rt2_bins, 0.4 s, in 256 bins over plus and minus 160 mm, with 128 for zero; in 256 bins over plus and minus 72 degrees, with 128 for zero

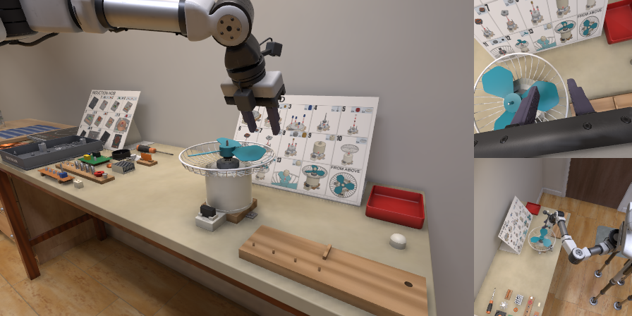R 805 -70 1026, 51 0 -86, 1 -100 0, 46. Base. Camera 314 -320 1140, 79 52 -32, 54 -84 -3

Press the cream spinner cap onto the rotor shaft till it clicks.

0 133 60 89 128 128 128 149 128 128 128
